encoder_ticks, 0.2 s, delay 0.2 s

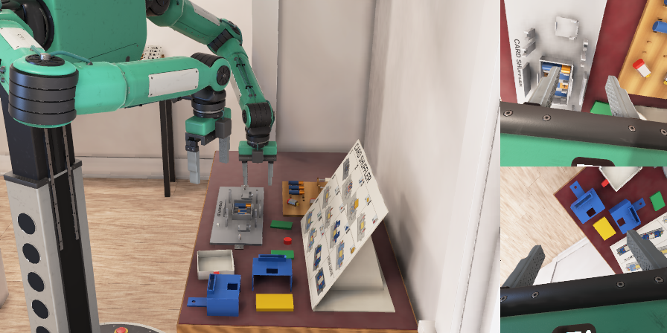R joints 87 36 -97 116 -96 83 -99, 489 -108 353, 0 0 -100, 0 100 0, 110. L joints 8 65 -50 114 47 -67 -18, 360 374 89, 1 0 -100, 90 43 1, 62. Torso joints 869. Base. Camera 1129 -1153 902, -42 81 -41, 89 46 0
3037,2454,944,3365,954,2994,917,110,2143,2788,1477,3345,2585,1280,1839,62,869,0,0,2048

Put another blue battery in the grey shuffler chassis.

3037,2454,944,3365,953,2994,918,110,2194,2812,1506,3193,2712,1324,1662,62,869,0,0,2048
